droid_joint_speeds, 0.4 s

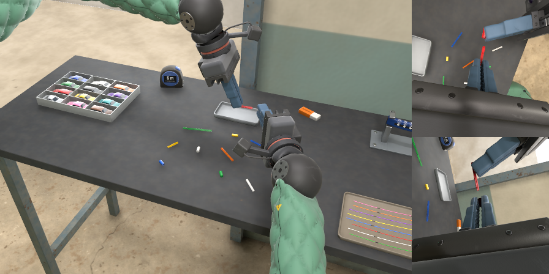R joints 59 31 -56 104 -74 26 -126, 816 97 170, 24 97 0, 1 -1 100, 6. L joints 110 48 -99 111 95 -70 -156, 775 142 183, 30 -24 -92, -64 -77 0, 3. Torso joints 488. Camera 415 -502 662, 32 72 -62, 91 -41 0

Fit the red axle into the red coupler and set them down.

[0.00, 0.00, 0.00, 0.00, 0.00, 0.00, 0.00, 1.00, -0.01, -0.03, 0.01, -0.04, 0.00, 0.00, -0.01, 1.00, 0.000]
